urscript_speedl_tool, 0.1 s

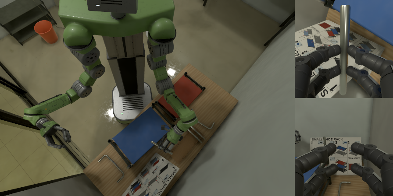R -408 907 80, 79 0 -62, -62 0 -79, 20, tips 18 -18 147, 18 18 147, -18 18 147, -18 -18 147. L 123 1014 66, -48 71 -52, 21 67 71, 6, tips 18 11 146, 18 -11 146, -18 -11 146, -18 11 146. Base. Camera 1303, 3 94 35, 100 -3 0

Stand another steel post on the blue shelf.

speedl(in_tool([0.000, 0.000, 0.000, 0.00, 0.00, 0.00]), a=5) # right
rq_move(214) # right
set_thumb([0.000, 0.000, 0.000]) # right
set_index([0.000, 0.000, 0.000]) # right
set_middle([0.000, 0.000, 0.000]) # right
set_ring([0.000, 0.000, 0.000]) # right
speedl(in_tool([0.192, -0.105, 0.064, 0.37, 0.43, -0.39]), a=5) # left
rq_move(255) # left
set_thumb([0.000, 0.000, 0.000]) # left
set_index([0.000, 0.000, 0.000]) # left
set_middle([0.000, 0.000, 0.000]) # left
set_ring([0.000, 0.000, 0.000]) # left
set_base([0.000, 0.000, 0.00])
